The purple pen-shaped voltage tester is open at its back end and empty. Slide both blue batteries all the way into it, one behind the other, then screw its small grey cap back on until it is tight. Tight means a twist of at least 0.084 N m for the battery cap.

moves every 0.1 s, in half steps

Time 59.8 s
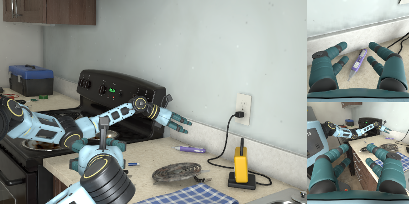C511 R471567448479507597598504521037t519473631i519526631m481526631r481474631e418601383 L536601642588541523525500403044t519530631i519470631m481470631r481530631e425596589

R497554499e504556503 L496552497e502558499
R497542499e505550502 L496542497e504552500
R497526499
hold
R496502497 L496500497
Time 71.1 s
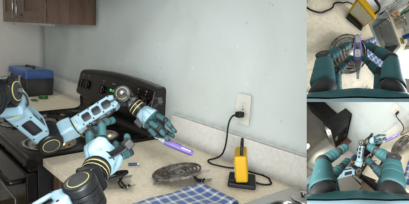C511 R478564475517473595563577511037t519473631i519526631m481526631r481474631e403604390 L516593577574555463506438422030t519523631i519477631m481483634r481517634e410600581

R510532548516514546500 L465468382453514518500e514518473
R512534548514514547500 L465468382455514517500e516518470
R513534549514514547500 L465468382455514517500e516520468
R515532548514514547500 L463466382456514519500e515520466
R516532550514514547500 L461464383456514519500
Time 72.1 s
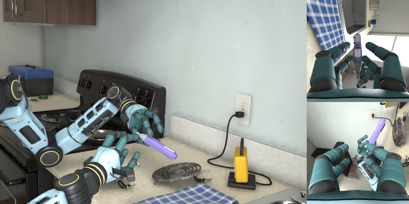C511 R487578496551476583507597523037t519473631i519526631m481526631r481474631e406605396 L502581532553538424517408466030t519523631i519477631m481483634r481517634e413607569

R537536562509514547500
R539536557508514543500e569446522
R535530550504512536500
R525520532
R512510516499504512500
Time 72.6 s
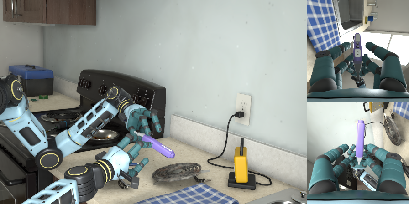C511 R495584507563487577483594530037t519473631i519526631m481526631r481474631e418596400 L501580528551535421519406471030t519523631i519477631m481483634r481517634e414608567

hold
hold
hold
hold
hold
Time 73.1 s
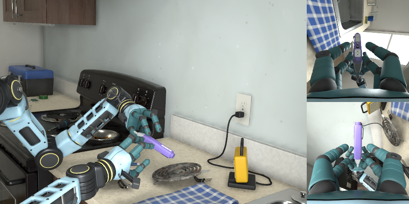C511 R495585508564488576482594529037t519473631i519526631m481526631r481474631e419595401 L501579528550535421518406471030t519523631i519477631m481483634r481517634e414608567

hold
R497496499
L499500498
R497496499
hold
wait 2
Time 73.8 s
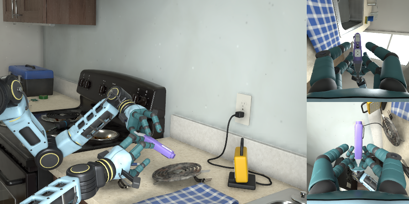C511 R495585508564488576482594529037t519473631i519526631m481526631r481474631e420594401 L501580528550535421518406471030t519523631i519477631m481483634r481517634e414608567

R505496506504498498500
R514498515505494497500
R523498524507490497500
R527500529507488497500
R526498530
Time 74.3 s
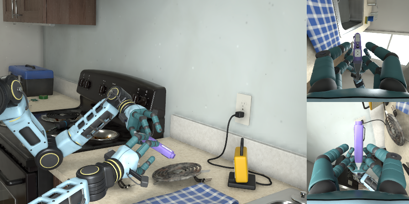C511 R499584512559484579482593532037t519473631i519526631m481526631r481474631e418599408 L501580528550535421519406471030t519523631i519477631m481483634r481517634e414608567

R522498527504494498500
R516496523
R512494521
R511494517
R509494514
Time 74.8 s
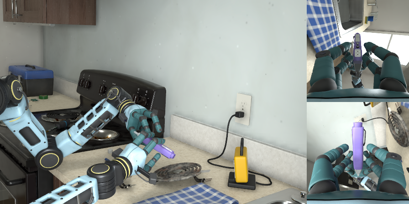C511 R503584517557483580482593532037t519473631i519526631m481526631r481474631e419600417 L501580528550535421518406471030t519523631i519477631m481483634r481517634e414608567

hold
hold
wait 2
Rt500505500i500494500m500494500r500506500
hold
Rt500505500
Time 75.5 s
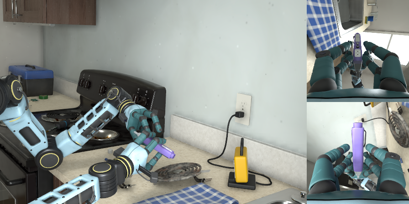C511 R504583518558483580482593532030t519477631i519523631m481523631r481477631e419599418 L501580528550535421518406471030t519523631i519477631m481483634r481517634e414608567

Rt500505500i500494500m500494500r500506500
Rt500505500i500494500m500494500r500506500
Rt500505500i500494500m500494500r500506500
Rt500501499i500498499m500498499r500502499
Rt500512495i500481492m500481492r500518492 L496498497
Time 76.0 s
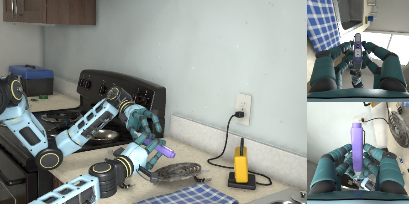C511 R504584518558484580482593532021t519481632i519519632m481519632r481482632e419599418 L501580528550535421518406471030t519523631i519477631m481483634r481517634e414608567

Rt500523489i500465480m500466481r500534481
Rt500530483i500456469m500457469r500543469
Rt500529484i500458470m500457470r500542470
Rr500541471
Rt500528485
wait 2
Lt500502501i500498501m500509498r500491498
Lt500513503i500487503m500495501r500505501
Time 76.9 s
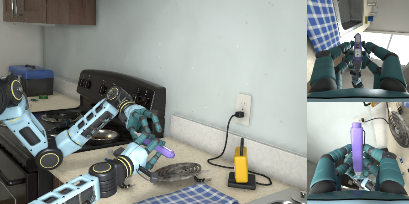C511 R504583518558484580482593532017t519484630i519516631m481517631r481484631e419599418 L501580528550535421518406471030t519524631i519477631m481482634r481517634e414609567

Lt500527503i500472503m500473502r500527502
Lt500536499i500463500m500457498r500544498
Lt500529497i500467498m500457496r500543496
Lt500518497
hold
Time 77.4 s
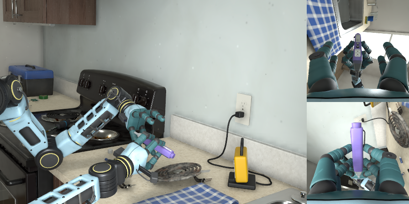C511 R504584518558483580482593532017t519484630i519516631m481517631r481484631e419599418 L501580528550535421518406471110t519564632i519437632m481439633r481561633e414609567

Lm500495498r500505498
hold
L498496505t500488499i500512499m500511499r500489499
L498492519t500488500
L498488537t500490499i500510499m500510499r500489499
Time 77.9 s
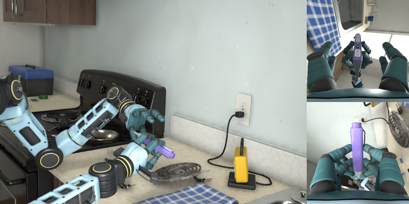C511 R504583518558483580482593532017t519484630i519516631m481517631r481484631e419599418 L501579529550535421518406471099t519557632i519442632m481442632r481558632e414608567

L498488550503500501500t500490499i500510499m500510499r500490499
L498492561508498498500t500489499i500512499m500511500r500488499
L498502563515498495500t500488493i500512495m500512495r500488493
L495516567523496493500t500486486i500513488m500512489r500486487e490488525
L492528566531496491500t500484483i500517483m500517483r500483483
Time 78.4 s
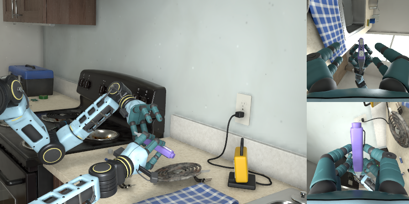C511 R504584518558483580482593532017t519484630i519516631m481517631r481484631e419599418 L501579541552539424517408465065t519540625i519459627m481458627r481541626e413605572

L489538565535494490500t500487486i500514484m500515484r500486485
L489544563539492490500t500490491i500511489m500511488r500490490
L489544563539492490500t500492495i500508493m500508492r500492493
L487544564541492489500t500492498i500508497m500508496r500492497
L486544562541492489500t500497499i500505498m500507498r500498498
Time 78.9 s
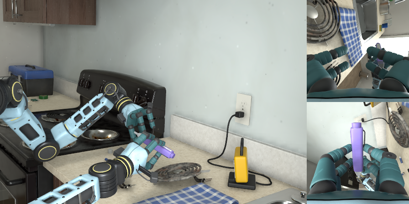C511 R504583518558483580482593532017t519484630i519516631m481517631r481484631e419599418 L500588555559552438513418444030t519522609i519476610m481476610r481523610e407605577

L486542562542492491500t500497500m500503499r500496499
L485542561542492491500t500499499i500503498m500502498
L483540562542492491500t500496498i500505497m500504497r500494497e463502507
L481538558542492491500t500499499i500502499m500502499r500499499
L481536558540492491500t500497499i500504498m500505498r500496498
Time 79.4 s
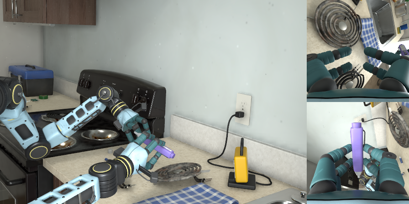C511 R504583518558483580482593532017t519484630i519516631m481517631r481484631e419599418 L497597568566562458511437423020t519518608i519482608m481481607r481518608e398605580

L481534556540492491500t500501501i500499501m500500501r500501501
L478532555541492493500
L477530553543490492500m500498502
L474528552543490492500r500501501
L474526551543490492500i500500501
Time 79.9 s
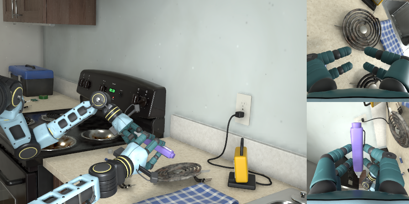C511 R504583518558483580482593532017t519484630i519516631m481517631r481484631e419599418 L494604580571567480513460409021t519519609i519481608m481481609r481519609e389606580

L473524549541492493500
L470520548542492495500
L469518546540492496500
Rt500527486 L470518543538492497500e458504487
L474518537536494496500e463506484
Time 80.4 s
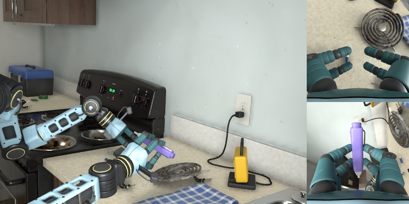C511 R504583518558483580482593532017t519484630i519516631m481517631r481484631e419599418 L488609591574567503517486402021t519519609i519481609m481481609r481519609e379606579

L481524529530494497500
L492532520521496498500
L502540513
L508540507
L507532501
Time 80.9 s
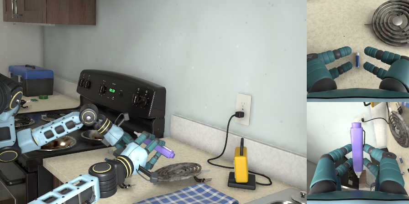C511 R504583518558483580482593532017t519484630i519516631m481517631r481484631e419599418 L487615595575565514519500402021t519519609i519481609m481481609r481519609e375607576

L503518501
hold
hold
hold
L501506497
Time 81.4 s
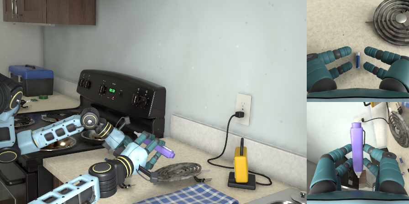C511 R504583518558483580482593532017t519484630i519516631m481517631r481484631e419599418 L488618596575565515519500402021t519519609i519481609m481481609r481519609e375607576

L504514498
L506524499500498500500
L507528501
L504528500
L502524499501498497500
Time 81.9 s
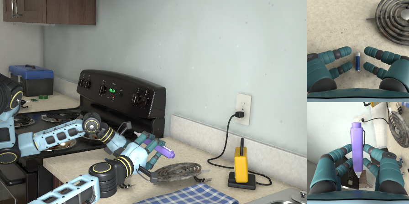C511 R504583518558483580482593532017t519484630i519516631m481517631r481484631e419599418 L490623596575565515520500402021t519519609i519481609m481481609r481519609e376608575

L500518500
L499514498
L499508498500500500500
hold
hold
hold
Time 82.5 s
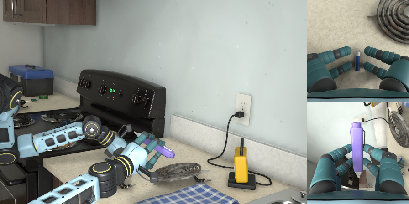C511 R504583518558483580482593532017t519484630i519516631m481517631r481484631e419599418 L490625596575564516521500402021t519519609i519481609m481481609r481519609e375609574

Lt500495500i500505500m500505500r500495500
hold
L497502499t500495500i500505500
Lt500495500i500505499m500505500r500495500
Lt500495501i500505500m500504501r500496501
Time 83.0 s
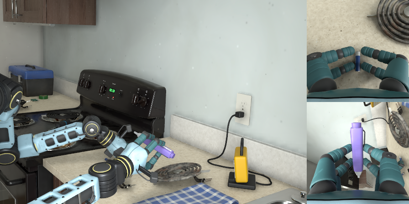C511 R504583518558483580482593532017t519484630i519516631m481517631r481484631e419599418 L490625596575564516521500402008t519512609i519487609m481487609r481514608e375609574

Lt500495500i500505500m500504500r500496500
Lt500495500i500505500m500504500r500496500
Lt500495500i500505500m500502500r500495500
Lt500496500i500505500m500499500r500501500
Lt500500499i500501499m500502499r500499499
Lt500500498i500501498r500498498
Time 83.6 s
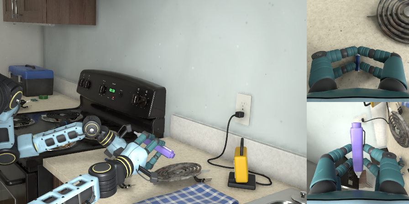C511 R504583518558483580482593532017t519484630i519516631m481517631r481484631e419599418 L490625596575564516521500402000t519506610i519493610m481489609r481511609e375609574

Lr500498499
hold
Lm500502499
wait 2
L497496499
L497490499
L497478499
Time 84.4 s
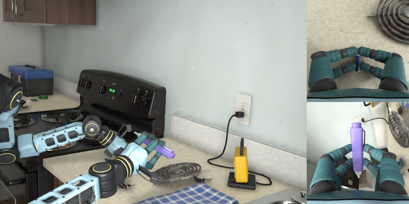C511 R504584518558483580482593532017t519484630i519516631m481517631r481484631e419599418 L490625596575564516521500402000t519506608i519493608m481489608r481511608e375608574

L498464496
L498446496
L498430496e519492517
L497426499e522490518
L497434499
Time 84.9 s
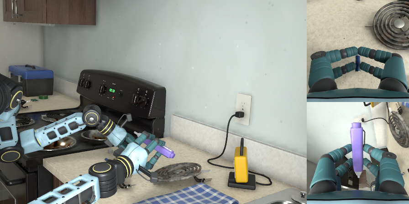C511 R504583518558483580482593532017t519484630i519516631m481517631r481484631e419599418 L490614596575564516521500402000t519506608i519493608m481489608r481511609e378607577

L497454499
hold
Rt500526487i500458469m500457469r500541470
hold
hold
R497496495496500495500 L502496495493494499500
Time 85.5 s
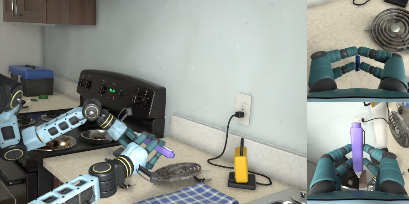C511 R504583518558483580482593532017t519483630i519516631m481517631r481484631e419599418 L490609596575564516521500402000t519506608i519493608m481489608r481511609e379606578

R498494492491500491500 L505494488484488499500
R497492488486498485500 L509492482473480500500
R498492487481498480500 L514492478467474501500
R496494487480496477500 L516490474462470500500
R497494488477496476500 L516490474460468500500
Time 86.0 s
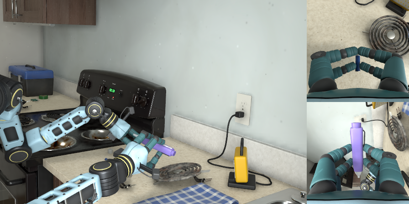C511 R504583516555486582491597523017t519483630i519516631m481517631r481484631e421597415 L492608593573567514533484407000t519506608i519493608m481489608r481511609e385608577

R497496488477496476500 L516488472460468500500
R495496489474496475500 L516488472458470500500
R496498491474494475500 L516486470459470502500e555512480
R496500491474494475500 L516486470458472505500e557510479
R497502493474492475500 L516486470458472505500
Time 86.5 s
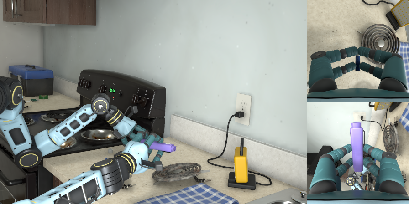C511 R503583515551491586507600506017t519483630i519516631m481517631r481484630e424592410 L496607587569571510552460425000t519506608i519493608m481489608r481511609e395610573

R497502493474492475500 L516484468459472507500
R495502494474492475500 L514484469457472508500e546490502
R493502495474492475500 L513482467458474509500e537478522
R494502496474492475500 L513482467457474512500e533472531
R494504496474492475500 L513480467457474512500e533468531
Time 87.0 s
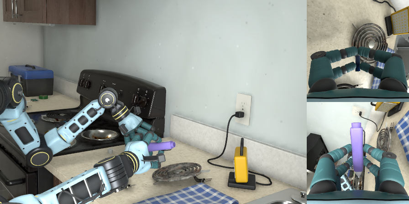C511 R503584514545498589525596489017t519483630i519516631m481517631r481484630e426588408 L499604581564577501567445451000t519506608i519493608m481489608r481511609e403608574

R494504496477492476500 L514480464458476514500e536470525
R494504496477492476500 L513478463458476514500e536468525
R494506496475492476500 L512476461459476516500e537468522
R495506498474492475500 L512476461458476518500e536466523
R493506499474492475500 L511474459458478518500e538466519
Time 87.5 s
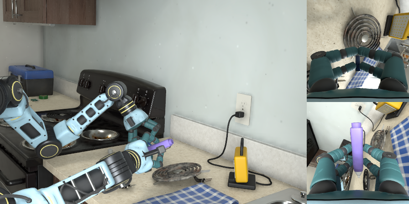C511 R502585514541507591541588475017t519483630i519516631m481517631r481484630e428584406 L502600574556582488579442480000t519506608i519493608m481489608r481511609e410602578

R493506499474490475500 L511472459459478520500e536464520
R493506499474490475500 L510472457460478522500e534458524
R495506498476490474500 L508470456460478524500e531452527
R494506501476490474500 L507468454461478526500e529448528
R494508501477490476500 L507466454462478527500e529446528
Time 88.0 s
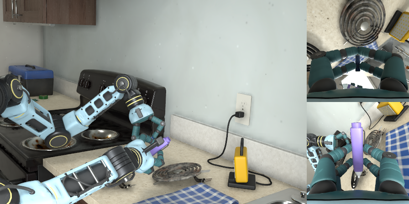C511 R501587514537516592558573464017t519483630i519516631m481517631r481484630e430581406 L504595565546585473589454508000t519506608i519493608m481489608r481511609e417594583

R494508501475492476500 L508466452465476528500e534448519
R494508501474492475500 L508464452466476530500e536452514
R494508501474492475500 L506464448466476530500e536452509
R491508500476490474500 L506462448468476531500e535450508
R492508502476490474500 L503460447469476533500e536448505
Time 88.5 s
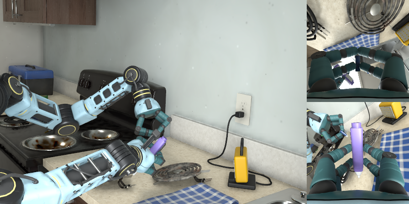C511 R501589515535526590571555457017t519483630i519516631m481517631r481484630e432576406 L506588555533585460592479532000t519506608i519493608m481489608r481511609e424583586

R492510502477490476500 L502458445473476535500e540452496
R492510502476490474500 L502456444475474536500e542456491
R494510501477490476500 L501456442478474537500e542456486
R492510502476490474500 L499454443480472536500e541458484
R492508502477490476500 L499454443483472537500e541458480
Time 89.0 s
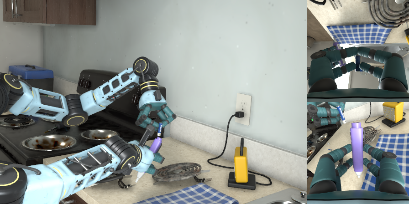C511 R500592515534534588582534455017t519483630i519516631m481517631r481484630e433572406 L506580544520585450587509549000t519506608i519493608m481489608r481511609e432574585

R492508502477492476500 L496454442485470538500e540458478
R494506501478492477500 L496452442488470539500e539450479
R494508501481492480500 L495454440492470537500e536452478
R494506501483494484500 L494458443495472536500e532458475
R494504501488496488500 L492472451496476529500e527472478
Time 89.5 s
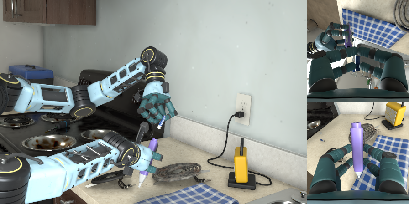C511 R499594516534541584589515456017t519483630i519516631m481517631r481484630e435569407 L506572532508585447569534564000t519506608i519493608m481489608r481511609e439565581

L489488459496480524500
L486508467
L485524474497494508500
L486530480
R496498497 L487528486
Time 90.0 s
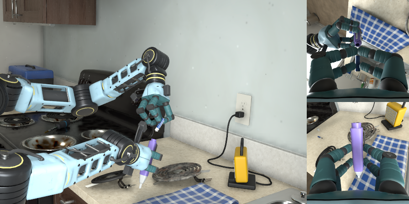C511 R499595516535543583589511457017t519483630i519516631m481517631r481484630e435567407 L504573526503584446559542569000t519506608i519493608m481489608r481511609e440565580

L491518491
hold
hold
L496500497
hold
hold
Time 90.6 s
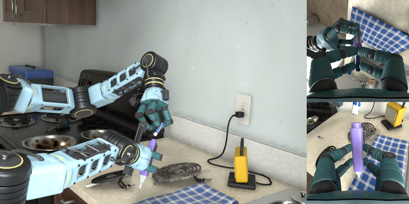C511 R499595516535543583589511457017t519483630i519516631m481517631r481484630e435567407 L503576525503584446559542569000t519506608i519493608m481489608r481511609e439566580

hold
R497498499502500499500
R495498498t500526488m501457468
hold
R495498498
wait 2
L496500497
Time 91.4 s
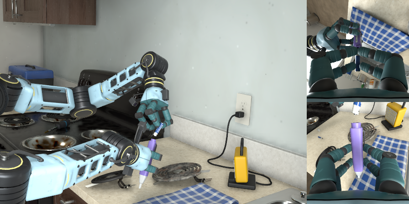C511 R499595516535543583589511457017t519483630i519516630m481517631r481484631e435568407 L503576525503584446559542569000t519506608i519493608m481489608r481511609e439566580

L496504495503500501500
L496506495
L495508494504502503500
hold
L496506495
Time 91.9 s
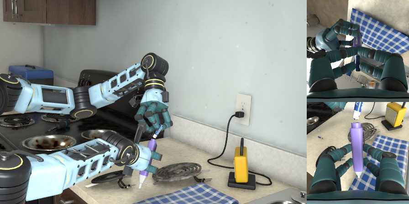C511 R499595516535543583589511457017t519483630i519516630m481517631r481484631e435568407 L503577524501585447559542569000t519506608i519493608m481489608r481511609e440566580

L496504495
L496504495
L496502495
L497502495
L498502496497496495500
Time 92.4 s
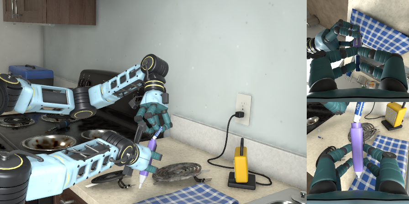C511 R499595516535543583589511457017t519483630i519516630m481517631r481484631e435568407 L503578524501585447559542569000t519506608i519493608m481489608r481511609e440567580

L498502496493494490500
L495504498489492486500
L490506498485490483500
L488508499483488479500
L488508499481486478500
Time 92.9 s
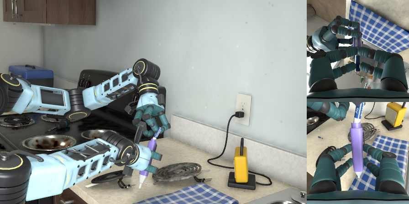C511 R499595516535543583589511457017t519483630i519516630m481517631r481484631e435568407 L502579523514579441559541570000t519506608i519493608m481489608r481511609e434569585

L490510498481488480500
L489510496484488481500
L489512496485490483500
L490512494489492486500
L490514494
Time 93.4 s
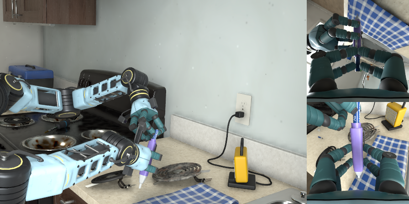C511 R499595516535543583589511457017t519483630i519516630m481517631r481484631e435568407 L501582523528570435558542570000t519506608i519493608m481489608r481511609e423570593

L492512493496498495500
hold
hold
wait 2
Lt500501500i500500499m500501499r500499499
Lt500506501i500495500m500497500r500503500
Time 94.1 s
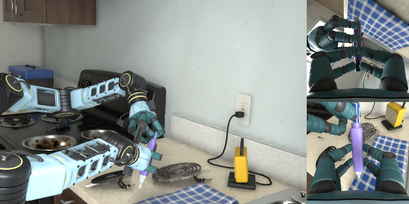C511 R499595516535543583589511457017t519483630i519516630m481517631r481484631e435568407 L501583522529569434559542569000t519507608i519492608m481489608r481511609e421570594

Lt500511501i500489501m500493501r500508501
Lt500512501i500488501m500492501r500509501
Lt500508500
Lm500496500
hold
hold
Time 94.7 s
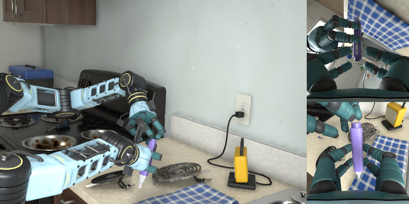C511 R499595516535543583589511457017t519483630i519516630m481517631r481484631e435568407 L501583522529569434559542569024t519520609i519480609m481480609r481520610e421570594

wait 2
L496494502t500499500i500501500m500501500r500499500
L495490504
L496480511
L495470518
L494464529501500497500
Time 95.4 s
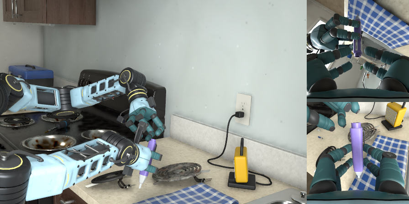C511 R499595516535543583589511457017t519483630i519516630m481517631r481484631e435568407 L500581524529569434559542569022t519519609i519481609m481481609r481519610e421569594

L492470537503500496500
L487508546506500495500
Ri501459470m501457468r501542469 L480554554512500492500
L473592564515500490500
L466606572520502490500
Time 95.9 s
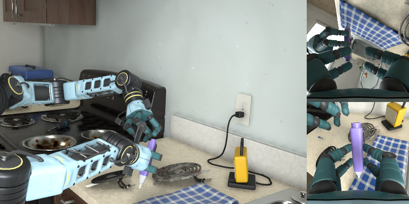C511 R499595516535543583589511457017t519483630i519516630m481517631r481484631e435568407 L498587535532571438560535572022t519519609i519481609m481481609r481519610e413563600

L460606577523504493500
L454600584527506496500
L449588596531508500500
L444578605535508503500
L439566612537510507500
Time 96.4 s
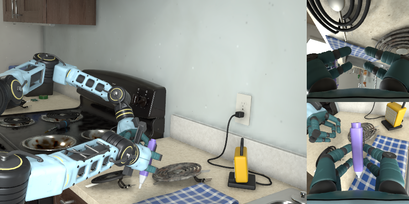C511 R499595516535543583589511457017t519483630i519516630m481517631r481484631e435568407 L489606554531581451564520574022t519519609i519481609m481481609r481519610e402540603

L433554615536512509500
L431542618537514513500
L429532619539516517500
L428522622540518518500
L428512622541520520500
